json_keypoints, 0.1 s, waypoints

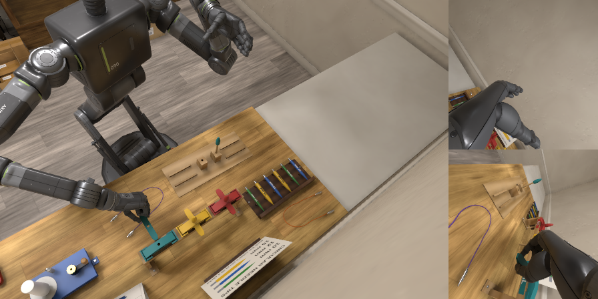R 479 -338 141, 50 -13 -86, 27 96 1, 7, tips 16 31 124, 16 61 125, 7 45 62, -11 43 56, -22 42 51. L 442 98 590, 51 -86 1, -86 -51 4, 96, tips 15 12 123, 21 -106 124, 4 -106 125, -13 -107 122, -28 -104 102. Base. Camera 801 -465 1142, -24 45 -86, 78 61 10
{"right": {"points": [419.8, -322.2, 243.9, 475.7, -351.1, 140.9, 482.9, -325.2, 141.0], "thumb": [15.5, 31.0, 124.1], "index": [15.7, 60.6, 125.2], "middle": [6.5, 45.2, 62.5], "ring": [-10.5, 43.4, 55.7], "little": [-21.9, 41.7, 50.8]}, "left": {"points": [380.8, 201.4, 588.2, 392.2, 68.7, 592.3, 491.9, 127.8, 587.3], "thumb": [15.0, 12.0, 123.1], "index": [21.1, -105.6, 124.2], "middle": [4.0, -106.2, 125.3], "ring": [-12.6, -106.9, 121.5], "little": [-28.2, -104.4, 102.2]}, "base": [0.0, 0.0, 0.000]}

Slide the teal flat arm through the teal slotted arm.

{"right": {"points": [423.9, -324.1, 244.1, 480.7, -349.6, 141.0, 486.0, -330.4, 141.1], "thumb": [16.9, 44.3, 119.6], "index": [18.1, 46.4, 121.2], "middle": [6.5, 45.2, 62.4], "ring": [-10.2, 42.8, 55.8], "little": [-20.9, 40.2, 52.1]}, "left": {"points": [380.9, 201.7, 587.7, 392.3, 69.0, 592.3, 492.0, 128.1, 587.1]}, "base": [-0.2, -0.3, 0.001]}
